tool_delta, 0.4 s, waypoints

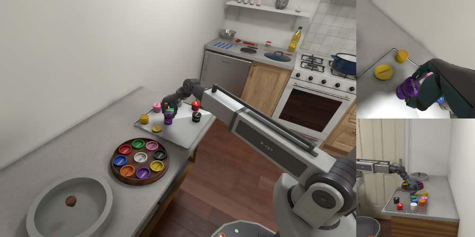R 1 629 888, 0 100 0, -84 0 54, 47, tips 15 14 122, 24 76 123, 6 77 123, -8 29 65, -17 31 56. Camera 1565, 5 60 80, 100 -9 0

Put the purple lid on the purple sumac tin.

R500500511500500500485t502526494i499487498m500486497r500500500l500500500
